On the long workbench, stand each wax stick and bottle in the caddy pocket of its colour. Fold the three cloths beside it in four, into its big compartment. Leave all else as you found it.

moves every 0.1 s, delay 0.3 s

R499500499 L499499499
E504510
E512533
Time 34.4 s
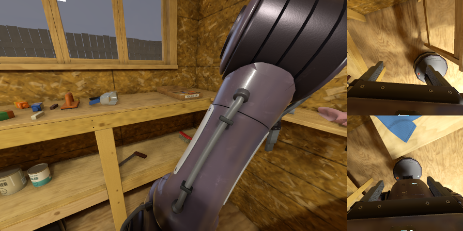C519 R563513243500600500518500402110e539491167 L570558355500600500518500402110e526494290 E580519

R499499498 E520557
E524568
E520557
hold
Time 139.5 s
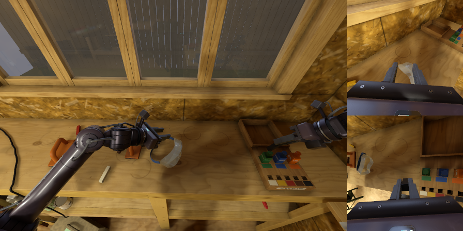C543 R604609328465588531594534509016e632553232 L490617349560557556567501426037e399607261 E500543

R547510482498503487500e499497492 L455509503490485505500e495494504
R542513483497504489500e499491493 L456510502490486505500e487482507
R533516487498503491500e499491495 L456511502490486505500e480470509
R523521491499502493500 L455511502489486505500e482469510
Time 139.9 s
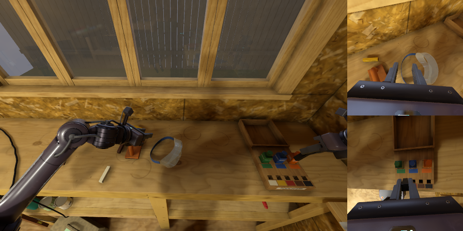C543 R627613320485594529599515503016e631554227 L469620351541569560583499444034e393602260 E500543

R514523494500501496500 L457511501489486504500e487473510
R506524497500501498500 L458512501490486504500e490475509
R502523498 L462514500491488505497e492478507
R500521498 L467517500492490504497e495483506
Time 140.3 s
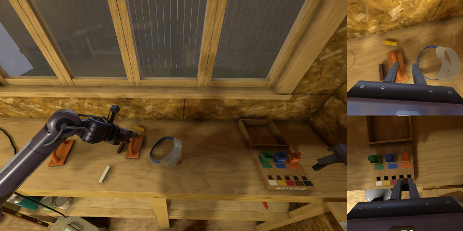C543 R643621315499596526600501498016e631551224 L450625352523581555593498464034e386591263 E500543

R500517498 L475519499494492503497e496487504
R499513498 L483519499496494502500e498494502
R499509499 L490515499
R499505499 L495511499499499500500
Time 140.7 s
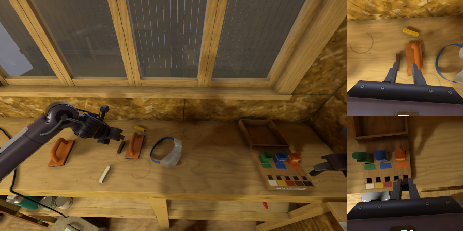C543 R645632314501596526600500497016e631551224 L433631353508589546598501483034e382581265 E500543

R499502499 L497506499
L499502498
hold
hold
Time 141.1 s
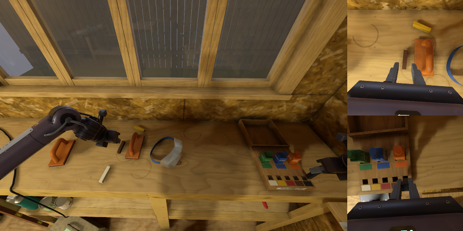C543 R645637314501597526600500497016e631551224 L428638353503591542599502488031e381580265 E500543

hold
L499500499
R499499499 L499502499499500500500
R499500499 L499505499498500500500
R499501499 L499508499497500500500
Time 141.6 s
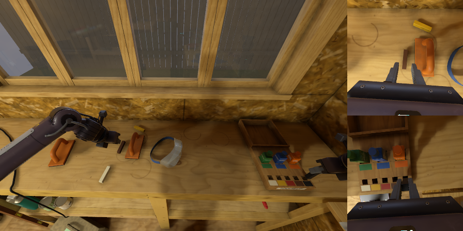C543 R645637314501596526600500497016e631551225 L428639353503591542599502488031e381580265 E500543

R499502500 L499511498495500500500
R499502500 L499513498494500500500
R499503500 L499516498494500500500e507501512
R499503500 L499517497493500500500e506498513
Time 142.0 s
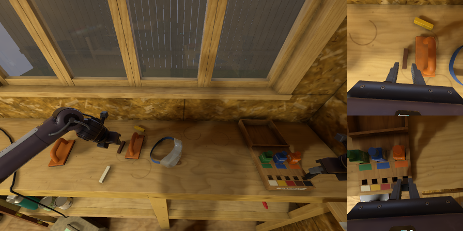C543 R645638314501596526600500497016e631551225 L428642353503592538599501488031e382581266 E500543

R499504500499499500500 L498516498494500500500e507501511
R499505499 L499515499496501500500e507504508
R499506499 L499514500
R499507499 L499512500
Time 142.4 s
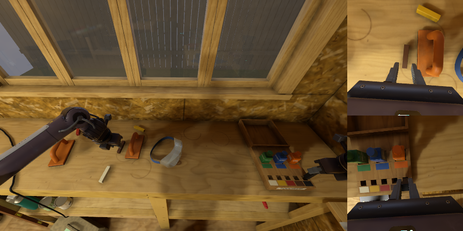C543 R645639314501597526600500498016e631551225 L428649352503596529599500488031e385582271 E500543

R499508498 L499511500
R499509498 L499510500
R498508499 L499508500
R498506499 L499506500
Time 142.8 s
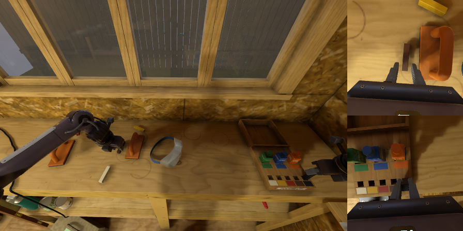C543 R645643314500597525600500498016e632552227 L428655353503597526599500487031e386583272 E500543

R499503499 L500503500
R499501499 L500501499
R499500499 L499500499
hold
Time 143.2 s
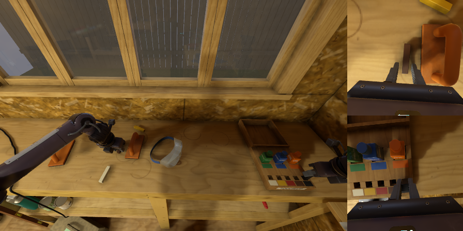C543 R645646314500597525600500498016e632552228 L428659353503596526599500487031e387585272 E500543

hold
R499499499500500499511 L499499499500500500497
hold
hold
hold
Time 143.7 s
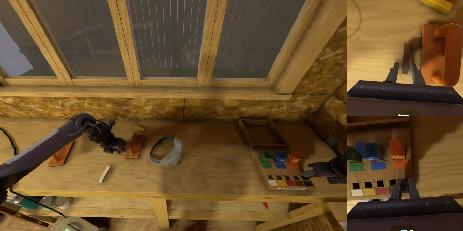C543 R645647314500597525600500498016e632552228 L428659354503596526599500487031e387585272 E500543

L499500499500500500497
hold
L499500499500500500497
hold
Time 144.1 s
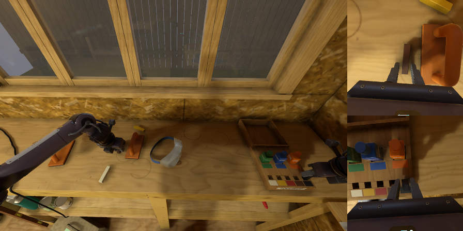C543 R645647315501597525600499498027e632552228 L428659354503596526599500487028e387585272 E500543

L499499498500500500497
hold
L499499499500500500497
hold
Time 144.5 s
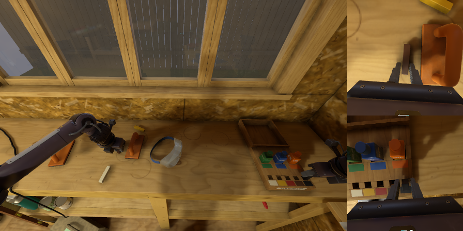C543 R645647314501597525600499498027e632552228 L428659354503597526599500487022e388585272 E500543

L499500499500500499497
hold
hold
L499500499500500500497
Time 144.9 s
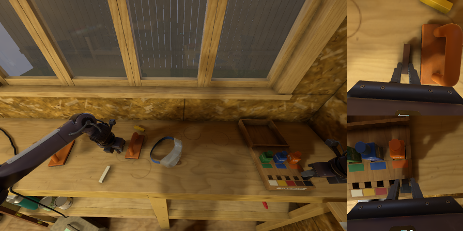C543 R645647315501597525600499498027e632552228 L428659354503597526599501487016e388585273 E500543

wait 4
L499501499
hold
hold
R499498499 L499498499
R499496499 L499494499501500500500
R499494499 L499486499502499500500
R498492498 L500478498502500500500
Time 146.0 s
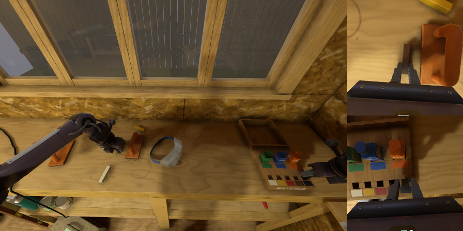C543 R645647315501597525600499498027e632552229 L428659354503597526599500487015e388585273 E500543

R498490498 L500469499504500499500
R499488499501500501500 L500462501507500499500
R498485499 L501459501508501498500
R497484500 L505459501509502497500
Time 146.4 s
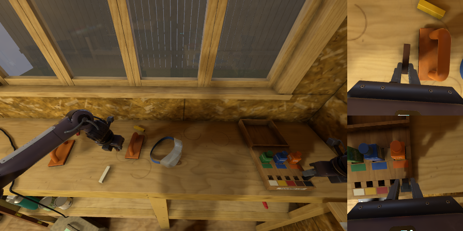C543 R645644314501597525600499498027e632552227 L428652354503596528599500487015e386583272 E500543

R494483501500500501500 L512464500510504497500
R491481502500500502500 L521472499510507497500
R486481503501499503500 L531481498509510496500
R481481506501498504500 L539487498508512496500
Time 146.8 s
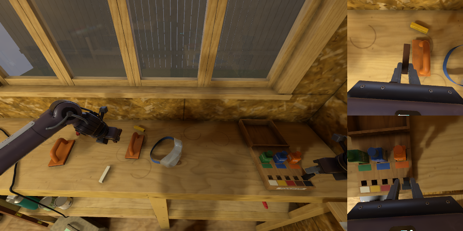C543 R644638315500597526600500498027e631551226 L430634355507591541599499485015e382578268 E500543

R473482508501498506500 L545491497508514496500e504505504
R465482511502498509500 L547494496508514496500e505506505
R459481513502497510500 L548495496508515495500
R454481515502496511500 L548496495508516495500
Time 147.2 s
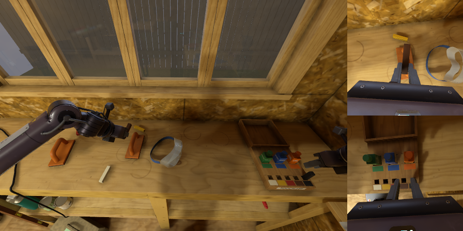C543 R637630318494596527600506500027e631551226 L446626354519584550595497469015e381578267 E500543

R451481516502496512500 L547495495508515495500
R450480516503497513503 L548494494507515496500
R450480515503497512500 L548495494507515496500
R452481515503496512500 L548495495508515495500
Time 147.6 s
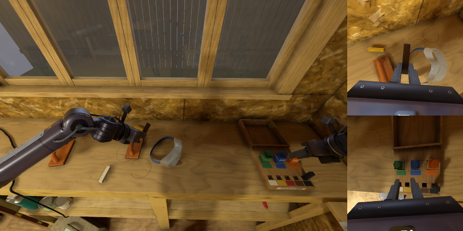C543 R619622324478593529598522505027e632552229 L468624353537576553585496447015e383582269 E500543

R455482514503496512500 L547495494508515495500
R458483513502497511500 L547494494508515496500
R460484512502497509500 L548494494508515496500e519510515
R464485511502498509500 L547494494508515495500
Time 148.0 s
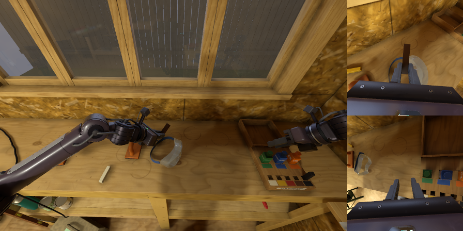C543 R597614331459586531591539511030e632552234 L490622351554567551570498429015e390588273 E500543

R467486510502498508500 L547494493508515495500
R470488508502498507503 L547494492507515495500
R474489507502498507500 L547494493507515496500
R477490506502498506500 L546494493508515496500
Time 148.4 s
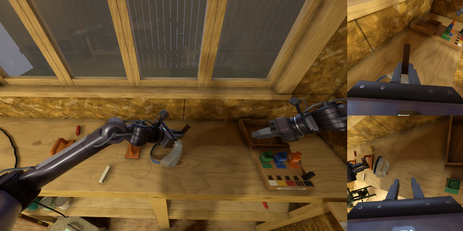C543 R581607337446578532584551516030e632553239 L512620349569557544552503414015e398593279 E500543

R480491505501498505500 L545494493508514495500
R482492504501499504500 L543495492507514496500
R486494503501499503500 L537495493506512497500e526497515
R489495502501499503500 L529496494505509497500
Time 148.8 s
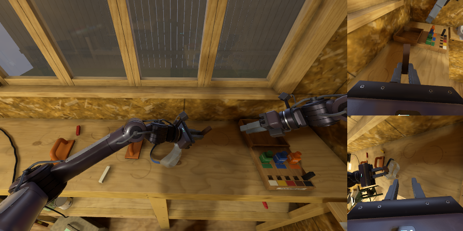C543 R570603341438572532578559520033e631554244 L533618346581548532531511406015e410597286 E500543

R492496501 L518497496503506497500
R494497500 L510498497502504498500
L504498497
hold
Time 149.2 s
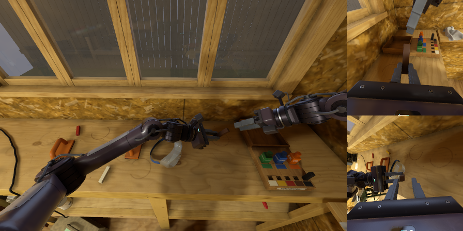C543 R564601342434568531575562522033e630554246 L549617343588542522515518403015e421597291 E500543

hold
hold
hold
hold
L498499499
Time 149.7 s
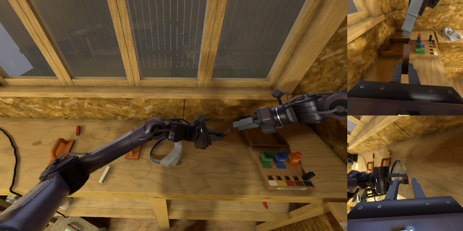C543 R563601343434568532575562522033e631554247 L551616343589541520513519403015e424597292 E500543

hold
L498498499
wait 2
R498501498
R496503498
R493506499
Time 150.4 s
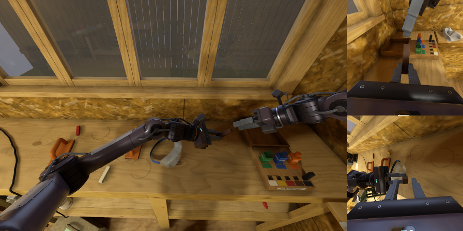C543 R563601343434568532575562522033e631554247 L551616343589541520513519403015e424597292 E500543

R490508499
R487512499500499500500
R486514499e499500508
R487512499
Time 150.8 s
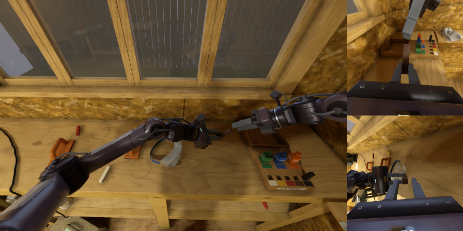C543 R562602343434568532575562522033e630554247 L551616343589541520513519403015e424597292 E500543

R490508500
R493507499
R495504498
R497502498
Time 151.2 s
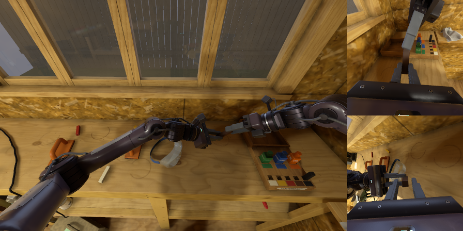C543 R557608343434568531575562522033e630554250 L551616343589541520513519403015e424597292 E500543

hold
hold
R499498499500500500497
hold
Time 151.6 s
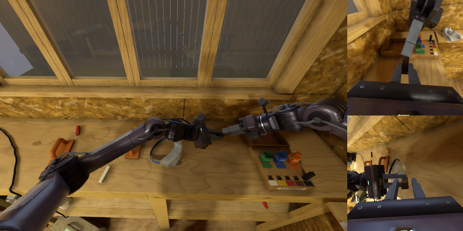C543 R555610343434568531575562522033e630555251 L551616343589541520513519403015e424597292 E500543

hold
hold
R498499499500500500497
hold
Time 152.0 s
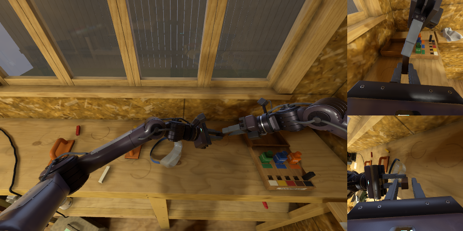C543 R555610343434568531575563522033e630555251 L551616343589541520513519403015e424597292 E500543

R499499499500500500497
hold
R499499498500500500497
hold
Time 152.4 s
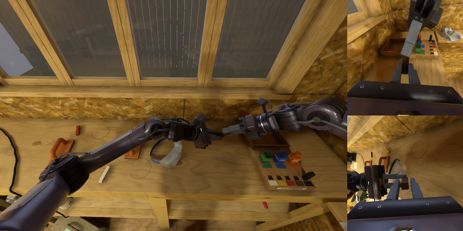C543 R555610343434568531575563522024e630555251 L551616343589541520513519403015e424597292 E500543

R499499498500500500497
hold
R498500499500500500497
hold
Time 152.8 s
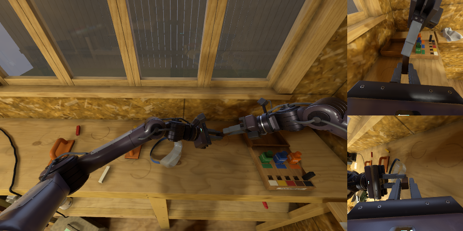C543 R555610343434568531575563522018e630555251 L551616343589541520513519403015e424597292 E500543

R499499499500500499497
hold
hold
hold
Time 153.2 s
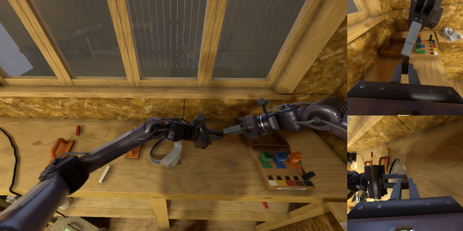C543 R555610343434568531575563522016e630555251 L551616343589541520513519403015e424597292 E500543

L499499498500501500522
hold
hold
hold
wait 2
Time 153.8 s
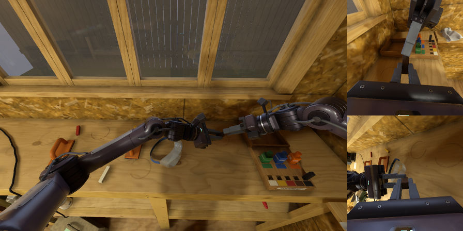C543 R555610343434569531575562522016e630555251 L551616343589541520513519403015e424597292 E500543

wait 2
L497499499
R499498498 L495499499
R500497498 L490498499500499500500
R502496498 L484498498500498500500
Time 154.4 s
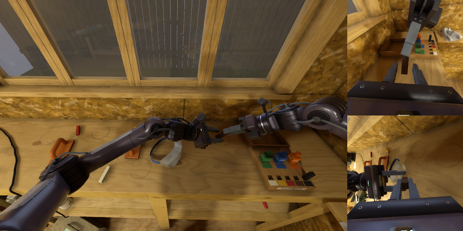C543 R555610343434569531575562522016e630555251 L551616343589541519513519403037e424597292 E500543

R503495498 L475498499499496500500
R504494498 L466498502498494500500
R506493497 L459498505497492500500
R508492497500500499500 L453499508496489501500
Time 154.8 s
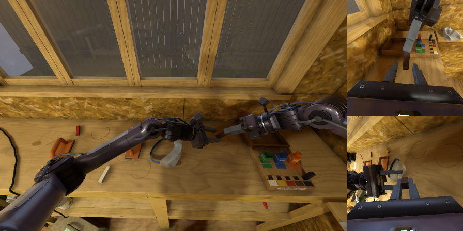C543 R556609343434569531575562522016e630555250 L547616343589541521514519403037e420597291 E500543

R510492497 L450499510496486501500e468493482
R512492496500500498500 L448500511495485500500
R515494494500501497500 L447500512495485500500
R518495493499502496500 L447501512495485501500
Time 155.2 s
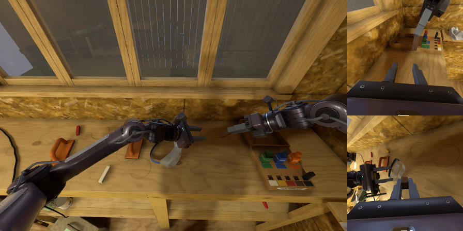C543 R559607342435569531575562522016e630554249 L530615346585543530527514405037e408597284 E500543

R522497491499502495500 L446501511495485501500
R526500490499502494500 L446501511495485501500
R530503488498502492500 L446501511495485501500
R534505486498502490500 L446501511495485501500
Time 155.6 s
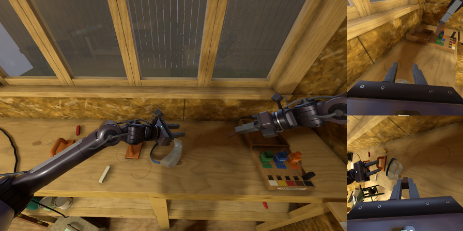C543 R567604341438572531578559520016e631553246 L507616352576546546548508413037e394593274 E500543

R537506484498503489500 L445500512496485501500e482481483
R540507483498504489500 L446500511496485500500
R543508481498504488500 L446501510495485500500
R546509480497504487500 L445501510495485501500
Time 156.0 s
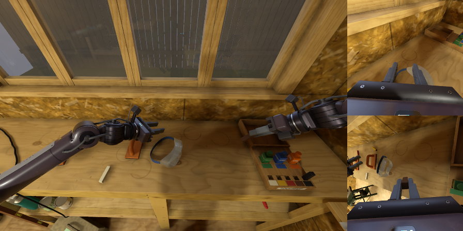C543 R580606336448579531585550516016e632553240 L483616357563552558567502426037e384587264 E500543

R547509480497504486500 L445501511495484501500
R548509481497504486500 L445502511495484501500
R546509481497504487500 L445503510494485501500
R543508482498504488500e500502490 L446503509494485501500
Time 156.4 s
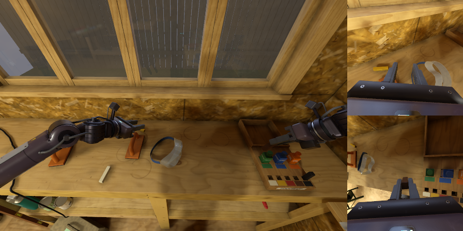C543 R600610328465588531594534510016e632552233 L458617362548557567582498443037e377578257 E500543

R538509483498503489500 L446504509494485501500
R532511485498503490500 L445506509493485501500
R525513489499503492500 L445507509493485501497e500496504
R518516492499502494500 L446508509493485501500e502498508
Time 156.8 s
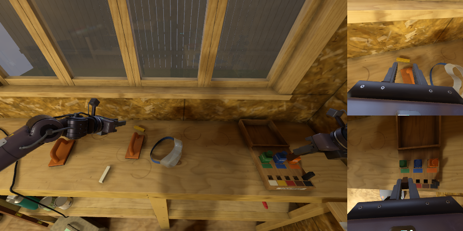C543 R621614320485595529599515503016e632552227 L434618368530563571594495465037e374573253 E500543

R512517494499501496500 L446508508492484501500
R508518496 L446508508492484501500
R505518497500501499500 L446508508492485501500
R502517498 L447508507492485501500
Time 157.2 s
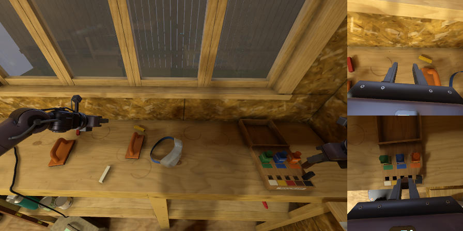C543 R633620316498596527600503499016e631551224 L410621372513571569599494488037e374571254 E500543

R500516498500500499500 L448508506493485501500
R500515498 L449509506493485501500
R500513499 L453512506493486501500
R500511499 L460515505494489501500
